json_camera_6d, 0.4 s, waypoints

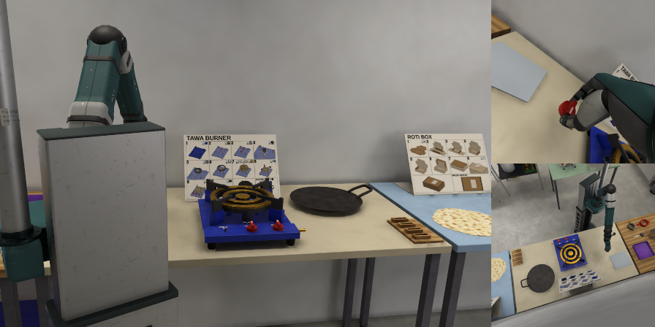R -395 26 1620, -3 97 26, 2 -26 97, 18, tips 16 24 124, 15 69 125, 6 44 63. Base. Camera 1464, 3 -97 -26
{"arm": {"position": [-0.395, 0.026, 1.620], "rotation": [-0.999, -0.036, 0.009, 0.018, -0.259, 0.966], "gripper": 0.018, "thumb": [0.016, 0.024, 0.124], "index": [0.015, 0.069, 0.125], "middle": [0.006, 0.044, 0.063]}, "base": [0.000, 0.000, 0.000]}

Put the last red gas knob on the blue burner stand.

{"arm": {"position": [-0.275, 0.052, 1.539], "rotation": [-0.966, -0.094, 0.239, 0.255, -0.238, 0.937], "gripper": 0.003, "thumb": [0.017, 0.038, 0.121], "index": [0.018, 0.054, 0.121], "middle": [0.006, 0.044, 0.063]}, "base": [0.000, 0.000, 0.000]}
